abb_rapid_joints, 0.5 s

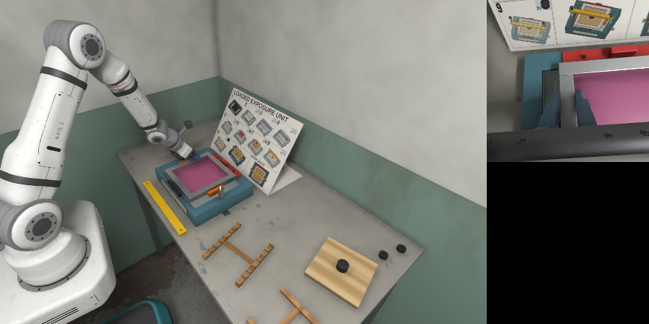R joints -35 37 120 -122 20 -33, 566 273 78, 61 7 -79, 12 -99 0, 20. Torso joints 531. Base. Camera 273 -589 735, 40 68 -61, 86 -52 -1
MoveAbsJ [-34.9,36.8,120.0,-122.5,20.5,-33.0], vmax, fine, tool0;
g_MoveTo 19.6;
Set_torso [531.5];
Set_base [0.0,0.0,0.0];

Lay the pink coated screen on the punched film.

MoveAbsJ [-34.8,37.0,120.0,-123.1,20.5,-32.4], vmax, fine, tool0;
g_MoveTo 29.6;
Set_base [0.1,0.0,0.0];
